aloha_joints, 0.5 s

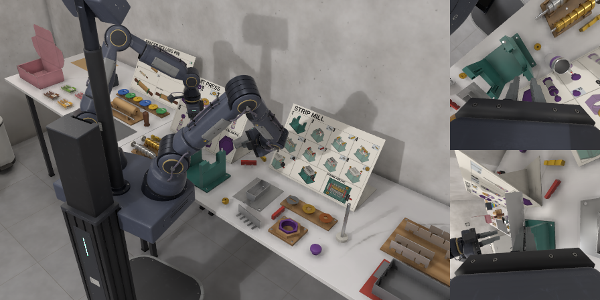R joints 59 24 19 111 36 56 -48, 401 -298 187, 35 74 -58, -16 -56 -81, 2. L joints -36 42 5 96 -22 57 5, 394 -53 199, 0 0 -100, 77 64 0, 23. Torso joints 560. Base. Camera -879 -945 1148, 71 41 -57, 50 -87 0
[-0.633, 0.736, 0.085, 1.681, -0.386, 0.999, 0.081, 0.21, 1.022, 0.424, 0.338, 1.932, 0.628, 0.981, -0.839, 0.02, 0.560, 0.000, 0.000, 0.000]

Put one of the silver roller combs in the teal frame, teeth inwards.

[-0.898, 0.924, 0.040, 1.377, -0.264, 1.143, 0.569, 0.21, 1.343, 0.770, 0.332, 1.958, 0.685, 1.329, -1.233, 0.00, 0.561, 0.000, 0.000, 0.000]
